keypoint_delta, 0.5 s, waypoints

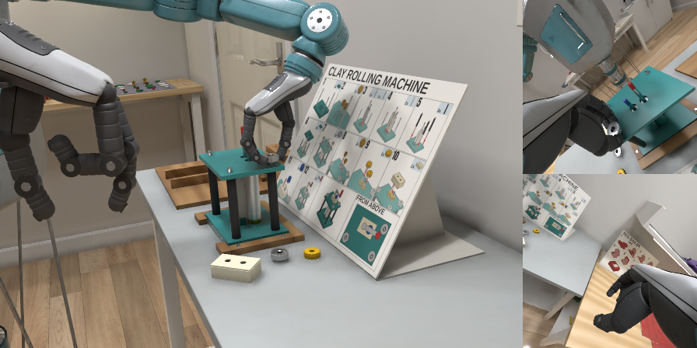R -147 130 396, 0 100 0, 100 0 7, 24, tips 15 19 125, 15 74 125, 6 43 74. L -2 242 898, 0 100 -1, 92 1 39, 20, tips 16 -30 123, 24 -65 125, 7 -64 124. Base. Camera 393, -2 29 96, 100 8 0

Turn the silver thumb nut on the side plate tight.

R500500500495500501504500501t500500500m500501500 L500499499486500496512501511t498486496i499509497m500507497 B500500500
